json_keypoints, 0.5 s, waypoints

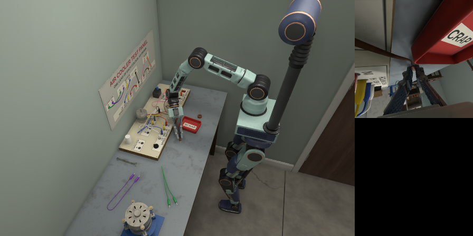R 433 147 22, -40 68 -61, -86 -51 0, 11. Base. Camera 92 1110 1245, 24 -65 -72, -95 -32 -2
{"arm": {"points": [480.8, 65.8, 95.5, 445.8, 155.3, 22.0, 419.3, 139.6, 21.8]}, "base": [0.0, 0.0, 0.000]}

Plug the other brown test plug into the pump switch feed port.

{"arm": {"points": [479.6, 47.8, 177.2, 440.5, 123.1, 91.7, 424.0, 111.7, 91.6]}, "base": [0.0, 0.1, 0.000]}
